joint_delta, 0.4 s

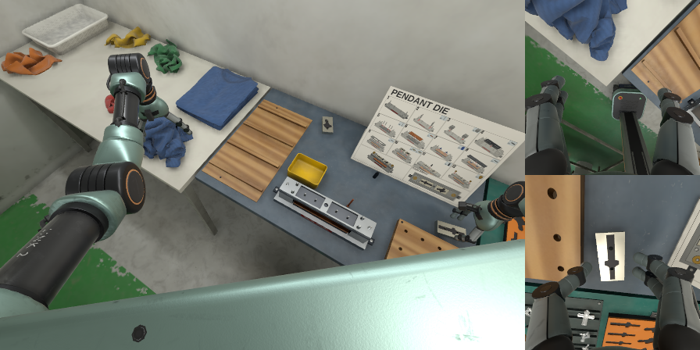R joints -18 61 57 76 -59 -6, 265 -691 54, 2 1 -100, 88 -47 1, 57, tips 0 -38 145, 12 37 146, -12 37 146. L joints 51 0 48 0 -99 90, 657 236 219, 0 0 -100, 0 -100 0, 126, tips 0 75 145, 12 -74 147, -12 -74 147. Torso joints 863. Base. Camera 119 -12 807, 50 -7 -87, -14 -99 0

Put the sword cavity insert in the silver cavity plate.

R535476466466492482501t500500500i500500500m500500500 L499500502500499500500 B500500500
